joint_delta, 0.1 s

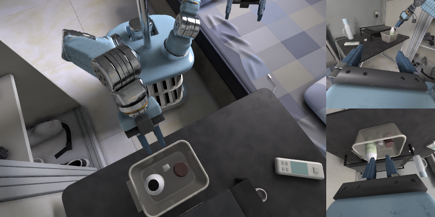R joints 5 31 53 52 124 -83 -161, 637 -160 182, 60 8 -80, -14 99 0, 29. L joints -17 -49 -20 127 36 40 100, 326 273 192, 81 -58 -7, -58 -80 -17, 94. Torso joints 241. Camera 718 -156 654, -33 11 -94, 34 94 -2

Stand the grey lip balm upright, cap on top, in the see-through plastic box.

R522464514537512518511540 L500501500500500499500500
